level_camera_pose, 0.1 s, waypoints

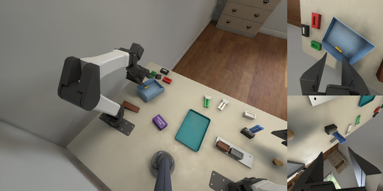R 556 515 145, -7 65 76, -77 -52 37, 75. L 16 550 486, 23 91 33, -49 40 -77, 47. Camera 635, 0 82 57, 100 0 0
R639629286493565576423448537075 L504637371523591533451540423047

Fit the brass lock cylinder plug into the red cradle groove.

L505638371521592532440538429047
